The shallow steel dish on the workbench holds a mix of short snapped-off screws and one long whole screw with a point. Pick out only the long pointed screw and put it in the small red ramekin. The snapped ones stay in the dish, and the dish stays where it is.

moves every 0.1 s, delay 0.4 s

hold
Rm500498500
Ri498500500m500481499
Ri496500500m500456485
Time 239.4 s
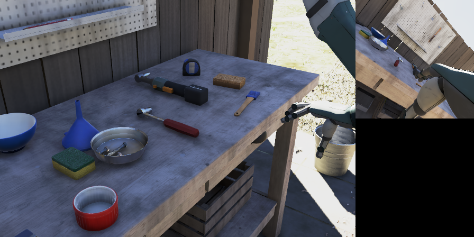C527 R582617447465588532442453566096t515488623i521606624m504606625e577521459

Ri495500500m501445462
Rm502458456
Ri498500500m502482468
hold
Rm500499494
Rt500501500i499499500m500500496
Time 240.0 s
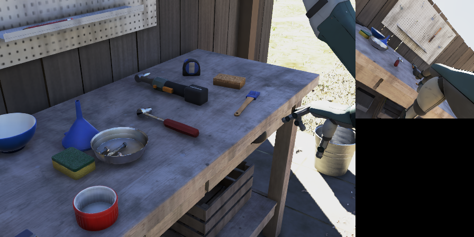C527 R582617447465588532442453567076t515488623i517605624m505553600e577521459

R493499501499499500500t500511501i499489501
R483498502498496499500t500514501m500500498
R470497504496494499500t500514499i500486496
R459496505495493498500t500511493i500487489
R453495506494492497500t500513485i501486483
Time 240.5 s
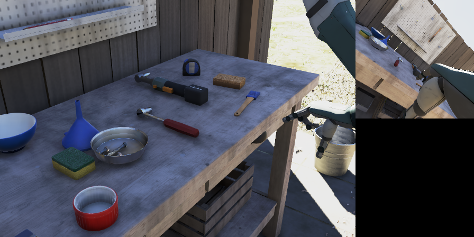C527 R582617447465588532442453567070t515489623i515604624m506544575e577521459

R449494506494493497500t500511485i501489487
R447494506493493497500t501511489i502490493
R447494506493494497500t501512495i501490499
R447494506494495497500t501508498i501495500
R448494506494496496500t500503499i500496500
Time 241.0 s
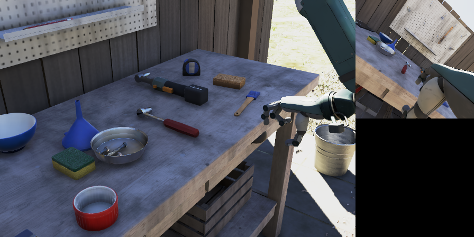C527 R563616449465591520433460563034t516512614i516579611m506544574e568505453

R448494506494496496500
R447495505494497496500
R447495505494497496500t500501500
R447494506495498496500i500497499
R448494506495498496500t501502500i500499500
